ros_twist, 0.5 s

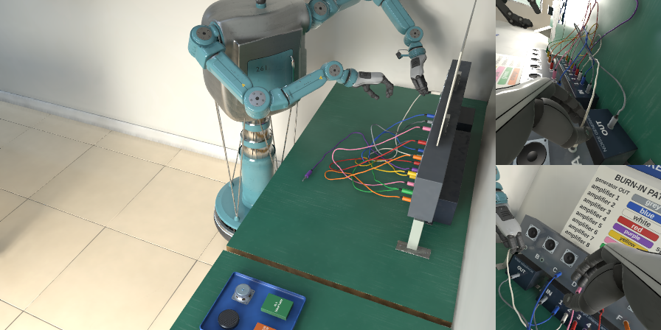R 451 281 252, 14 52 -84, 59 64 49, 24, tips 15 27 124, 21 67 125, 4 66 125. L 400 565 160, 44 32 -84, -59 81 0, 18, tips 15 -30 124, 21 -63 126, 4 -63 125. Base. Camera 1545 -815 1114, -70 35 -62, 47 88 -4

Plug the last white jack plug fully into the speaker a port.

right_twist: {linear: {x: 0.000, y: 0.000, z: 0.000}, angular: {x: 0.00, y: 0.00, z: 0.00}}
right_gripper: {position: 0.024}
right_thumb: {thumb_x: 0.000, thumb_y: 0.000, thumb_z: 0.000}
right_index: {index_x: 0.000, index_y: 0.000, index_z: 0.000}
right_middle: {middle_x: 0.000, middle_y: 0.000, middle_z: 0.000}
left_twist: {linear: {x: 0.000, y: 0.000, z: 0.000}, angular: {x: 0.00, y: 0.00, z: 0.00}}
left_gripper: {position: 0.004}
left_thumb: {thumb_x: 0.000, thumb_y: -0.014, thumb_z: -0.002}
left_index: {index_x: 0.000, index_y: 0.021, index_z: -0.001}
left_middle: {middle_x: 0.000, middle_y: 0.016, middle_z: 0.000}
cmd_vel: {linear: {x: 0.000, y: 0.000}, angular: {z: 0.000}}
